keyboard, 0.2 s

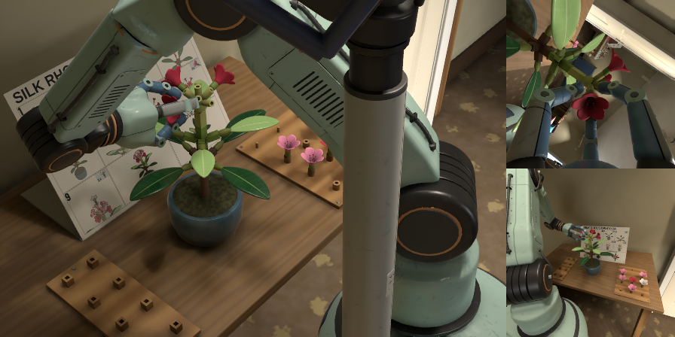R -115 714 956, 62 33 72, 19 -95 26, 26, tips 0 -21 146, 18 11 147, -18 11 146. Base. Camera 1016, 0 66 75, 100 0 0

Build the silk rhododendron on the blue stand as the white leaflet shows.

> a5 s6 z10 thumb 0 -7 0 index 5 3 0 middle -6 3 0
